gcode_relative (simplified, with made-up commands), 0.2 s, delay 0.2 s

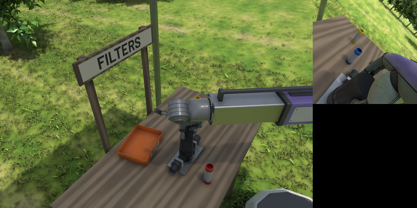R 646 221 1022, 1 0 -100, -12 -99 -1, 51, tips 15 14 123, 24 80 123, 7 81 123, -9 32 79, -18 32 70. Base. Camera 444 841 1688, 38 -69 -62, -89 -44 -5

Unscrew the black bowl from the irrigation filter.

G91 G1 X0.0 Y0.0 Z0.0 A0.0 B0.0 C0.0 S34.0
M100 (thumb) 1.3 9.4 -3.8
M100 (index) -1.1 -6.1 -1.0
M100 (middle) 0.0 -5.2 -1.7
M100 (ring) 0.0 -0.6 -1.3
M100 (little) 1.0 -0.3 -1.4
